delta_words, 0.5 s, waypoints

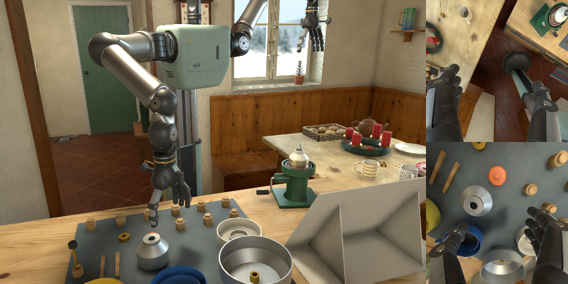R -135 461 771, 1 100 1, 51 -1 86, 105, tips 0 -63 145, 23 61 146, 0 60 147, -23 60 147. L 447 40 1484, 0 100 0, -77 0 -63, 126, tips 0 76 145, 23 -74 147, 0 -74 147, -23 -74 147. Base. Camera 607, -1 31 95, 100 2 0

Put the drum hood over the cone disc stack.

R left 48 down 28 near 33 tipaway 0 open 1t500500500i500500500m500500500r500500500 L right 0 B500500500
